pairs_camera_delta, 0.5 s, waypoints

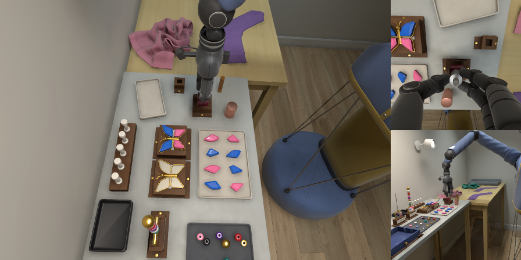R 27 -121 701, -6 48 87, 6 -87 49, 14, tips 0 -22 176, 15 16 177, -15 15 177. Camera 637, 6 -49 -87

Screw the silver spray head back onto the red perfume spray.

position x=-2 y=+0 z=+1 rotation rx=-3.9 ry=+28.0 rz=+50.2 grip=-14 thumb thumb_x=+0 thumb_y=+26 thumb_z=-12 index index_x=+0 index_y=-20 index_z=-9 middle middle_x=+0 middle_y=-20 middle_z=-9
